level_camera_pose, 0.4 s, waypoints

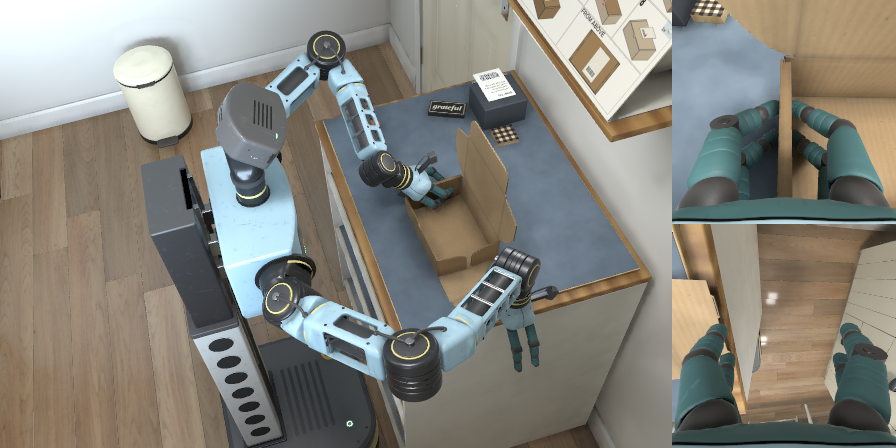R 235 1361 740, 3 99 -12, 30 -12 -95, 112, tips 19 -66 131, 19 66 131, -19 66 131, -19 -66 132. L 131 1377 1160, 70 68 21, 30 0 -96, 5, tips 18 11 130, 19 -10 129, -19 -10 129, -19 10 129. Base. Camera 1422, -8 78 62, 100 10 0
R559840435503599488530488405112t500500500i500500500m500500500r500500500 L533844540570568521530500404005t500500500i500500500m500500500r500500500 B500500500

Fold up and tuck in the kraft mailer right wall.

R558846434503599488528488405112i500499500 L533846540573565523530500405000t501493497i500511495m500510496r500488495
